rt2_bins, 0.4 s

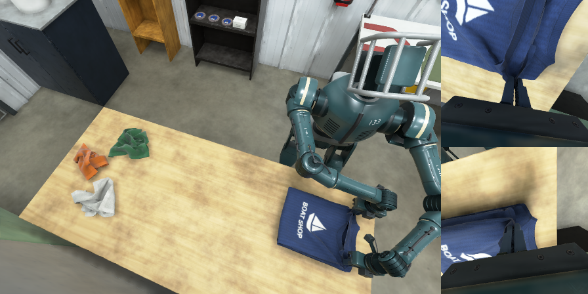R 368 175 910, 1 0 -100, 1 100 0, 2. L 592 155 913, 7 -21 -98, 2 98 -21, 5. Base. Camera 759 -309 1936, -43 -18 -88, -34 94 -3

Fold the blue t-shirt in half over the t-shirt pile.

0 128 137 116 128 128 128 255 127 136 116 128 128 128 239 128 128 128
